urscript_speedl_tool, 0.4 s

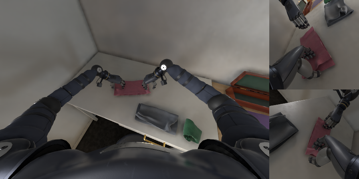R 115 564 380, 21 98 -2, -97 21 10, 35, tips 15 22 124, 21 72 125, 4 71 125, -13 72 121, -28 74 109. L -137 617 420, 2 100 0, -100 2 -8, 58, tips 15 -10 124, 21 -83 126, 4 -83 125, -13 -84 121, -28 -86 109. Base. Head 0 57. Camera 1437, 0 84 55, 100 0 0

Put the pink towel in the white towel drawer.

speedl(in_tool([0.003, -0.024, -0.010, -0.07, 0.02, 0.15]), a=5) # right
rq_move(163) # right
set_thumb([0.000, 0.000, 0.000]) # right
set_index([0.000, 0.000, 0.000]) # right
set_middle([0.000, 0.000, 0.000]) # right
set_ring([0.000, 0.000, 0.000]) # right
set_little([0.000, 0.000, 0.000]) # right
speedl(in_tool([0.001, -0.010, -0.031, 0.00, 0.00, 0.00]), a=5) # left
rq_move(100) # left
set_thumb([0.000, -0.003, 0.000]) # left
set_index([-0.003, -0.001, 0.000]) # left
set_middle([0.000, 0.000, 0.000]) # left
set_ring([-0.001, 0.008, 0.001]) # left
set_little([0.000, 0.007, 0.000]) # left
set_base([0.000, 0.000, 0.000])
set_head([0.00, 0.00])
